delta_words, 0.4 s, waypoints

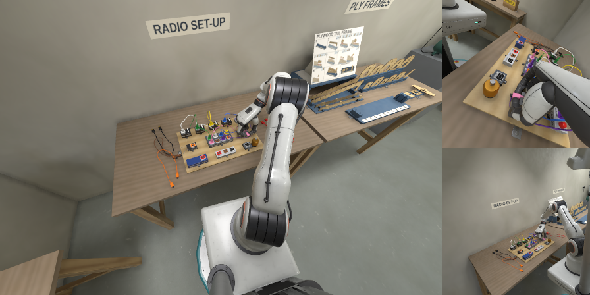R 159 703 595, 8 98 -20, -94 0 -34, 2, tips 24 49 155, 26 80 157, 9 64 89, -14 61 79, -31 60 72. Base. Camera 715, 0 81 58, 100 0 0

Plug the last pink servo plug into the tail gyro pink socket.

R down 2 away 1 tipaway 0 close 1t500504499i500497499m500499505r500499504l501499503 B500500500
